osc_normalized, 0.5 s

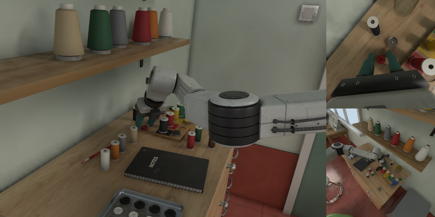R 757 -519 873, 9 -49 -87, -98 -18 1, 39. Base. Camera 975 344 1281, -29 -88 -36, -96 29 7

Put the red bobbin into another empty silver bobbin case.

[-0.014, -0.017, 0.015, 0.000, 0.000, 0.007, 0.55, 0.000, 0.000, 0.000]
